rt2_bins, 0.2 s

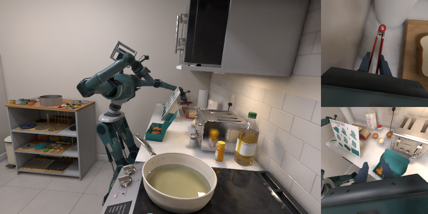R 404 -317 370, 49 62 -62, 79 -61 1, 36. L 594 670 37, 48 29 -83, 20 -96 -22, 25. Base. Camera 720 -1366 470, -22 95 -24, 97 24 6

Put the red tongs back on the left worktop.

0 128 128 128 128 128 128 171 130 130 122 130 123 127 200 128 128 128
